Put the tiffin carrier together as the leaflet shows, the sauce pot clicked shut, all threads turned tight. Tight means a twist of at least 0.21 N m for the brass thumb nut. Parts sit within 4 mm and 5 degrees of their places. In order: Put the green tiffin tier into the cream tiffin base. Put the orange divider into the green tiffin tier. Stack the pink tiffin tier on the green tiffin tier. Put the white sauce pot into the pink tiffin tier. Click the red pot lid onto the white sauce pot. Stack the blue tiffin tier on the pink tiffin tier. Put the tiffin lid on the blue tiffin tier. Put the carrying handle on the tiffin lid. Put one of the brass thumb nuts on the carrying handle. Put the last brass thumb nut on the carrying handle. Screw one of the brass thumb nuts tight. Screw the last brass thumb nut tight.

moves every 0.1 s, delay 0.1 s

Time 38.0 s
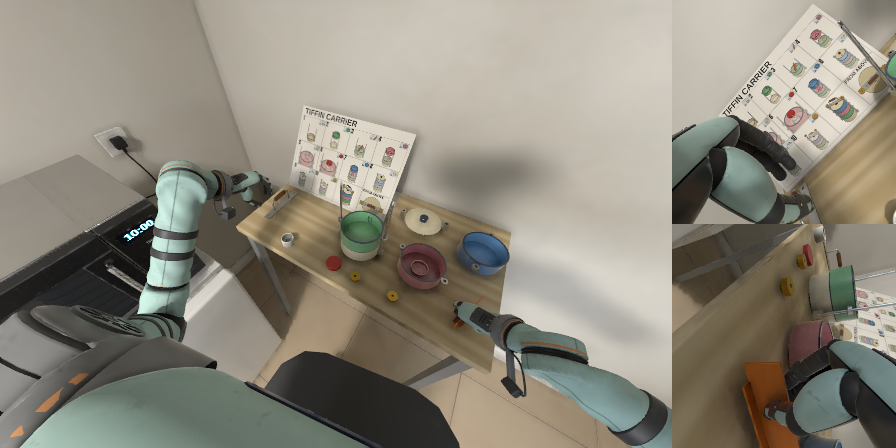C549 R576638297533588534429500570000t514535604i518545605m505544605e623588210 L449602361516595526449531419025t513480604i517442605m503442605e411616281 E520547

R499456500
R499449501500499500500
R498447502
R497448504500499499500
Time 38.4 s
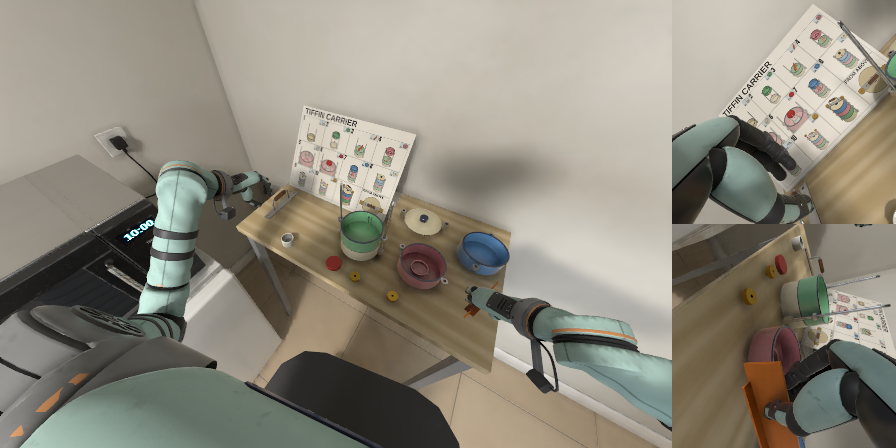C549 R575617297533588534428500569000t514535604i518545605m505544605e629575215 L449602361516595526449531419025t513480604i517442605m503442605e411616281 E520547

R496448507
R494448510500499500500
R491450515500498501500m499486492
R489454520500498500500
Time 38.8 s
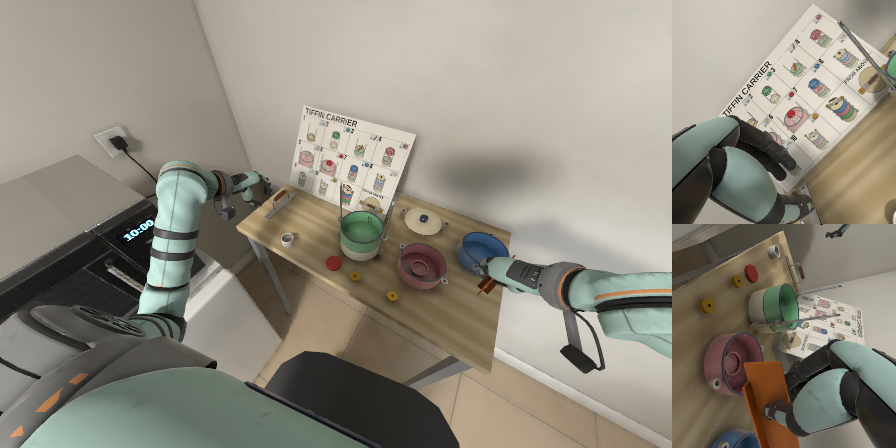C549 R573595302532588535427500568000t514535604i518545605m505544605e631562225 L449602361516595526449531419025t513480604i517442605m503442605e411616281 E520547

R485461527500497500500
R480470534500497500500 L499499499
R477482540500497500500
R474492543501497500500
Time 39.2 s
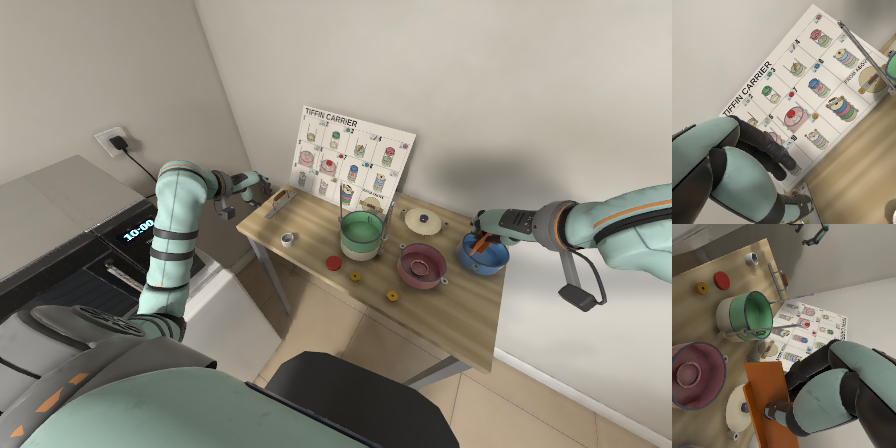C549 R565582317531588535424501565000t514535604i518545605m505544605e626558245 L449602361516595526449531419025t513480604i517442605m503442605e411616281 E520547

R471498541501497500500
R468500539501497500500
R465500536501497500500
R462500532501497500500e466508538
